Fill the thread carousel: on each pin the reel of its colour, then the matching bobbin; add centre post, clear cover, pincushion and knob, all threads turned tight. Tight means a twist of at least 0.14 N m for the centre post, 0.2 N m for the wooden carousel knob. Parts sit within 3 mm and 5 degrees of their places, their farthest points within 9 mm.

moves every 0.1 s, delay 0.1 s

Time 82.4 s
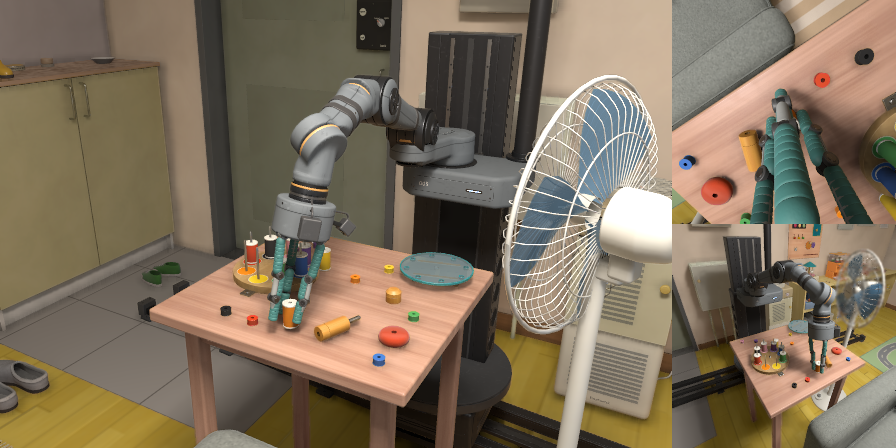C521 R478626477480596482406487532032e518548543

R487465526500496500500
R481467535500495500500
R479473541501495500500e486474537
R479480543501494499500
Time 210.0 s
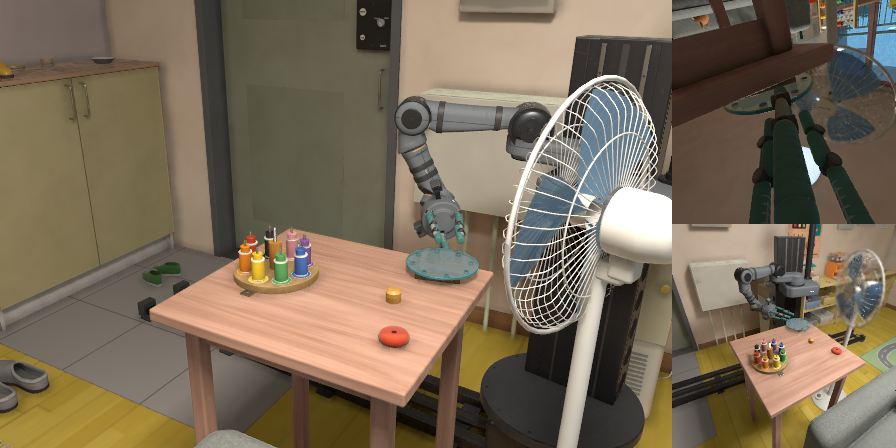C521 R563629555493500400587549494037e550573633

hold
hold
hold
hold
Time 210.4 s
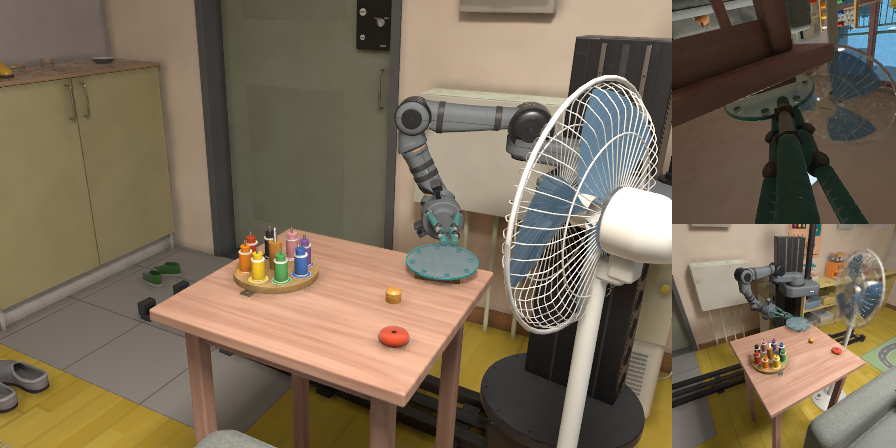C521 R563629556492500400587549494012e550573633

hold
hold
hold
R500498500
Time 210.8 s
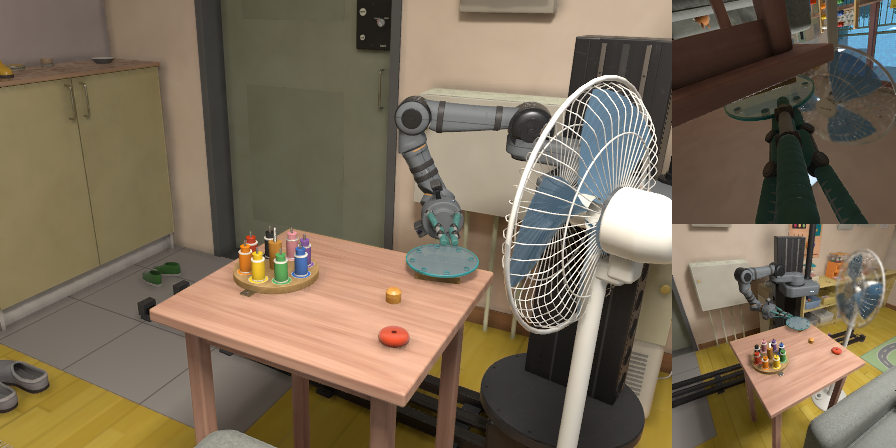C521 R563629556492501400587549494011e550573633

R500491500
R500481500
R500470500
R500462500
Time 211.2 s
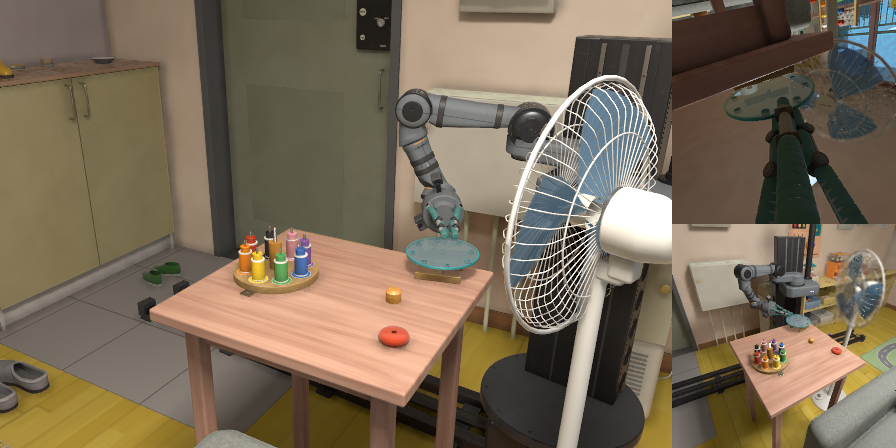C521 R563624556492501400587549494010e551568633

R500459500
R500461500
R500468500
R500476501
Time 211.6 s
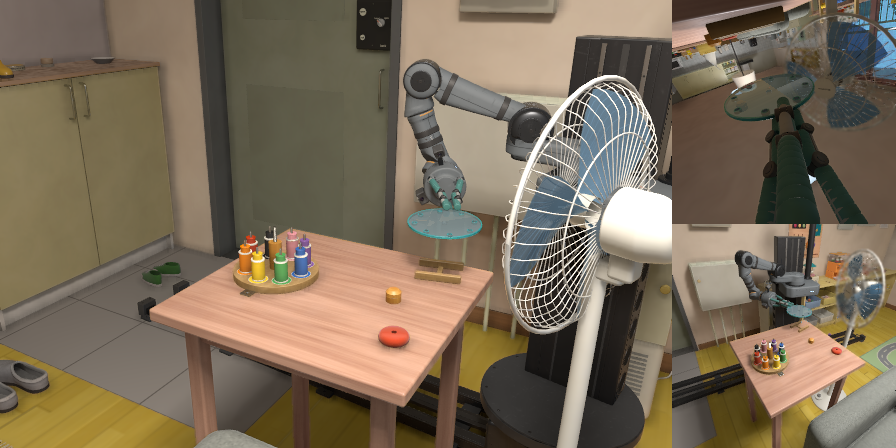C521 R563607555492502400587549494010e555550632

R500487501
R500496500
hold
hold
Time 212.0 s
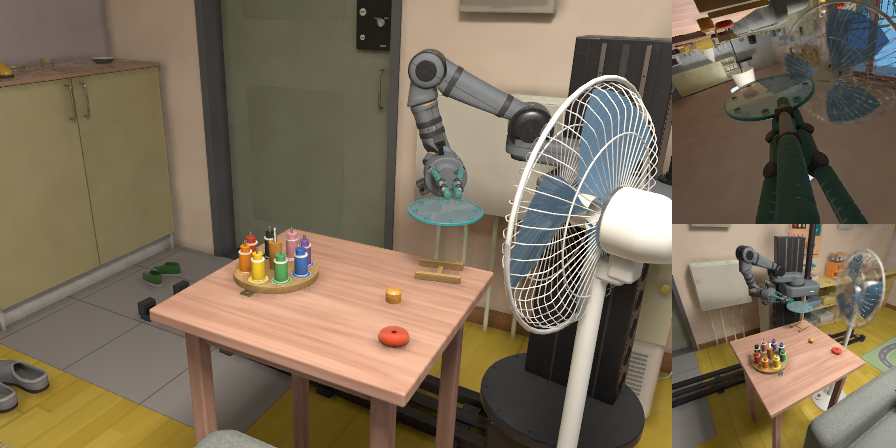C521 R563602556492501400587549494010e558544632

R500500500499500500500
hold
B501497500
B503488500
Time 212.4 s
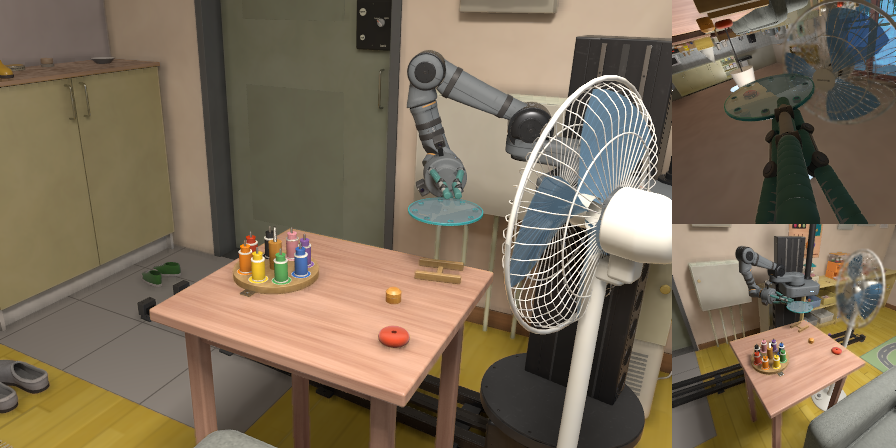C521 R563602556492500400587549493010e557544632

B505475500
B507463500
B509454500
B511446500
